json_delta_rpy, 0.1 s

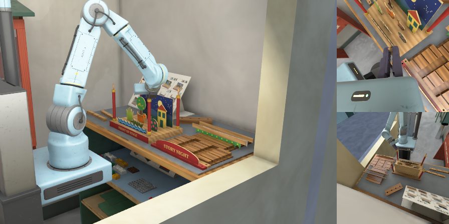R 481 32 237, 38 66 -64, 87 -50 0, 5. Camera -467 -1150 603, 64 71 -28, 75 -67 1

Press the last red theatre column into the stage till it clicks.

{"arm": {"grip": 0.00}}
